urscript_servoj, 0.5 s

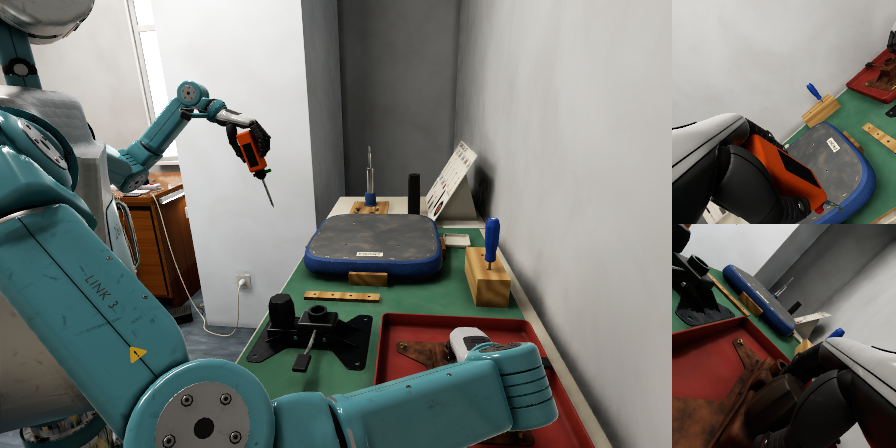R joints 35 48 -23 66 108 -59 -78, 554 -357 76, 24 28 -93, 54 76 37, 49, tips 13 10 124, 24 74 126, 6 74 126. L joints 35 60 8 113 85 -83 -9, 476 352 343, 20 -15 -97, -80 55 -25, 36, tips 15 -22 124, 21 -72 126, 5 -74 125. Torso joints 298. Base. Camera 183 -697 492, 43 84 -32, 88 -47 -5
servoj([0.6155, 0.8394, -0.4026, 1.1476, 1.8923, -1.0266, -1.3579]) # right
rq_move(126) # right
set_thumb([0.013, 0.010, 0.124]) # right
set_index([0.024, 0.074, 0.126]) # right
set_middle([0.006, 0.074, 0.126]) # right
servoj([0.6046, 1.0496, 0.1474, 1.9796, 1.4806, -1.4482, -0.1488]) # left
rq_move(159) # left
set_thumb([0.015, -0.022, 0.124]) # left
set_index([0.021, -0.072, 0.126]) # left
set_middle([0.005, -0.074, 0.125]) # left
set_torso([0.298])
set_base([0.000, 0.000, 0.0000])

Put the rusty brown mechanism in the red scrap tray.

servoj([0.6027, 0.8429, -0.3878, 1.1590, 1.9036, -1.0260, -1.3629]) # right
rq_move(166) # right
set_thumb([0.017, 0.044, 0.117]) # right
set_index([0.022, 0.059, 0.123]) # right
set_middle([0.006, 0.058, 0.120]) # right
servoj([0.6007, 1.0517, 0.1544, 1.9827, 1.4839, -1.4494, -0.1480]) # left
rq_move(199) # left
set_thumb([0.018, -0.052, 0.114]) # left
set_index([0.020, -0.050, 0.119]) # left
set_middle([0.005, -0.065, 0.122]) # left
